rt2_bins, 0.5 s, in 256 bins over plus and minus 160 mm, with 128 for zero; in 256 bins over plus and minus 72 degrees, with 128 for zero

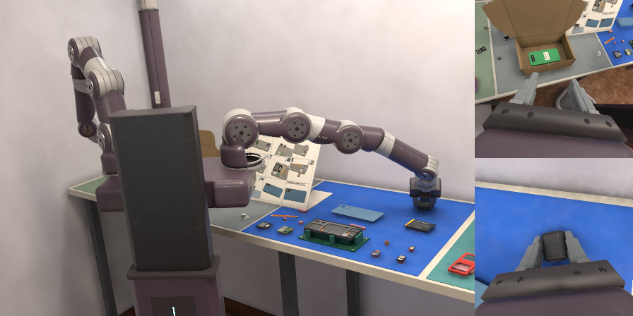R 312 -756 25, 64 -9 -76, -16 -99 -1, 45. L 334 235 222, 41 -59 -70, -82 -57 0, 60. Base. Camera -1384 -420 716, 95 16 -28, 14 -99 -10

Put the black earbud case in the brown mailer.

0 116 130 177 128 128 128 161 128 128 128 128 128 128 91 128 128 128
